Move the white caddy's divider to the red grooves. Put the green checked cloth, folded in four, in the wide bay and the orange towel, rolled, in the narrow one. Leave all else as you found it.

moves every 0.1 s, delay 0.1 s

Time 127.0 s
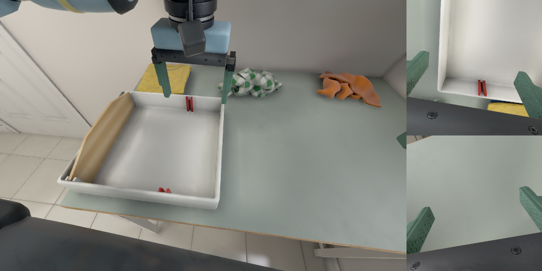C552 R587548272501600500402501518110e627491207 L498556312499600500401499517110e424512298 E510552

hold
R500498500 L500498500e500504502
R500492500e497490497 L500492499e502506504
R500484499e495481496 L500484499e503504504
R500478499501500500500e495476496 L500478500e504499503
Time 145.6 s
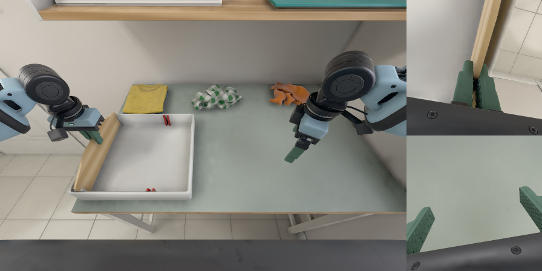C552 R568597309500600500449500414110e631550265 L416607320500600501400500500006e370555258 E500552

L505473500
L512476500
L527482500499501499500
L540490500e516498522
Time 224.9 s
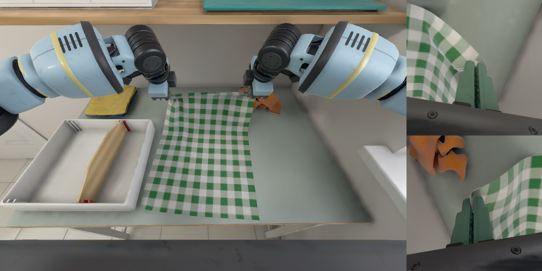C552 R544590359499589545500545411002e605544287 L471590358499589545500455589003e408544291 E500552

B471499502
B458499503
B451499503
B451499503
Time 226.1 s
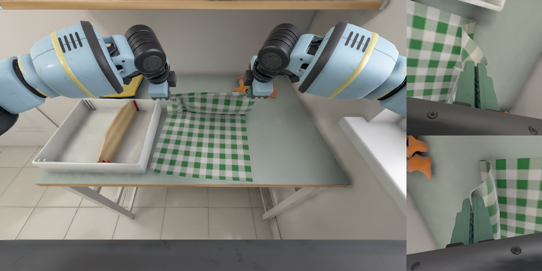C552 R544590359499589545500545411002e605544287 L471590358499589545499455589003e408544291 E500552

hold
hold
hold
hold
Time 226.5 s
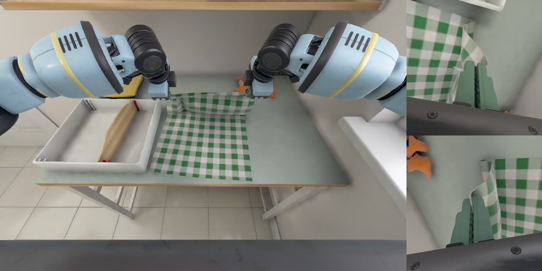C552 R544590359499589545500545411002e605544287 L471590358499589545500455589003e408544291 E500552

R500500500500500500500 L500500500500500500500
hold
R500507484496501500500 L499507491496501501500
R498515461490503500500 L498515478490502501500
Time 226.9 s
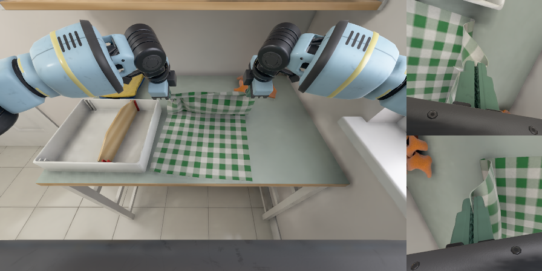C552 R543589359499589545500545411002e605544287 L472590358500589546500454589003e408544291 E500552

R498519448487504500500 L498520471486503501500
R497520445486504501500e510505494 L498520469486504501500
R497521447485504501500 L499520470487504501500
R497521450486503500500 L499520470487503501500
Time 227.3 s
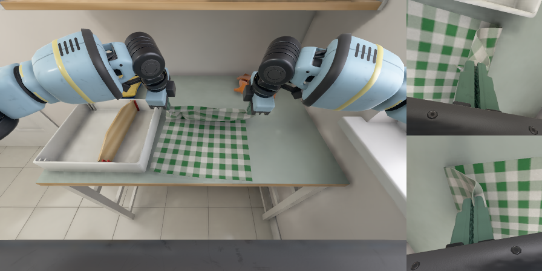C552 R542596339500595530495530405002e609546284 L471597347500596529505471595003e406546290 E500552

R497523455488503500500 L498522471488503501500
R496524460490503500500 L497523472490502501500e494508497
R496525465491502500500e504510497 L497524473492501500500
R497525469492501500500 L497524473493501500500
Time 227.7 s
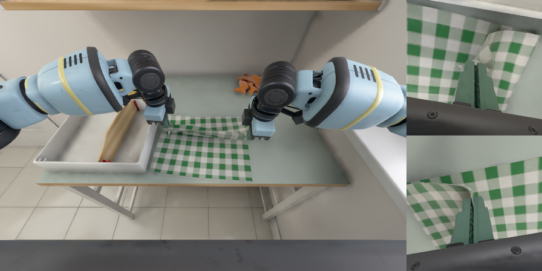C552 R540607318500599512490512401002e612552282 L470607333500599511509489599003e403551288 E500552

R497525473493501500500 L497525475494501500500
R497526476494501500500 L497525477494501500500
R498523483495500500500 L498523483495501500500
R499520491497500500500 L498520492
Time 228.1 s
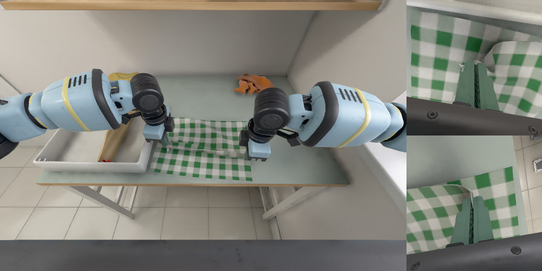C552 R539616308500600503489503401002e612556282 L469617323500600503510497599003e401556287 E500552

R500518500 L499518500499500501500
R501517505 L500517505
R501512505 L501511505
hold
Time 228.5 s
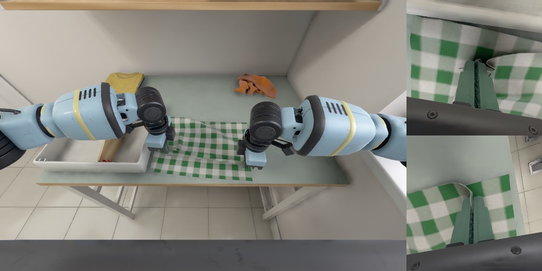C552 R539624307500600500489500401002e611561281 L469625322500600500511500599003e402560286 E500552

L499502500500500500500
hold
hold
hold
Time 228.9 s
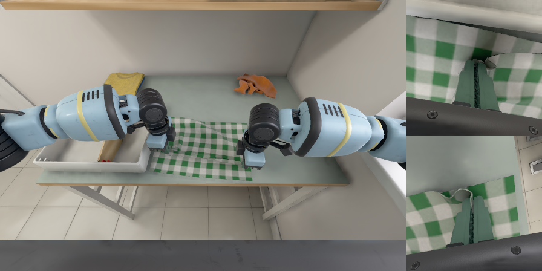C552 R539626307500600500489500401002e611561281 L469626323500600500511500599003e402561286 E500552

R501501500
hold
R500502500 L500502500
R500502499499500500510 L500502500500500500507
R500501499499500500505 L499501498
R500500499 L499500496500500500512
R500500498500500500505 L500500495
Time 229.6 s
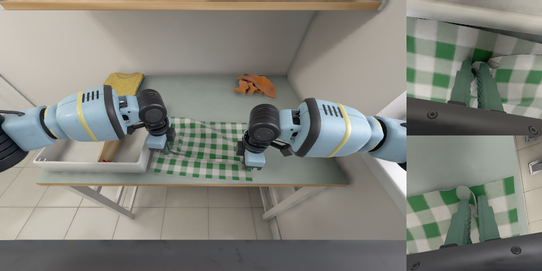C552 R539626307500600500489500401005e611562281 L469627322500600500511500599010e402561286 E500552

R500501497500500500509 L500500495500500500510
R500501498 L500501495
R500501498500500500505 L499501495500500500510
R500502498 L499501494
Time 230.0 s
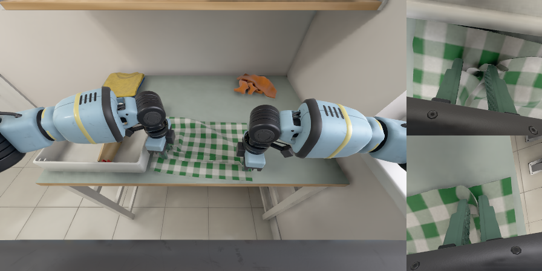C552 R539626306500600500489500401013e611562281 L468627320500600501511499599030e401561286 E500552

R500502498500500500504 L500501495500500500510
R499501497 L500501495
R500501498 L500501495
R500501498
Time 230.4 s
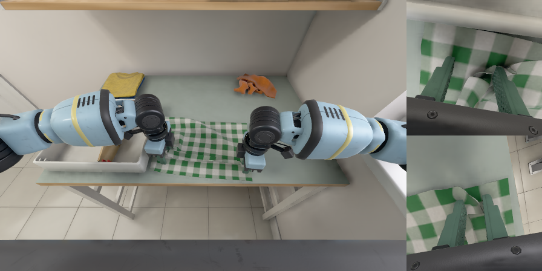C552 R539626305500600500489500401023e612562281 L468627318500600501511499599050e400561285 E500552

hold
hold
hold
R500500497 L494500497
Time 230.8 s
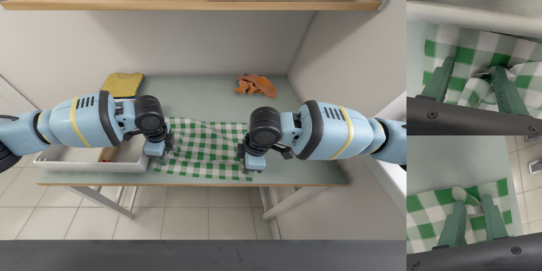C552 R539626305500600500489500401023e612562281 L468627317500600501511499599050e399562285 E500552

R499498495 L488500494
R499497493 L486499491
R499497492 L488498489
R499498490 L492497485
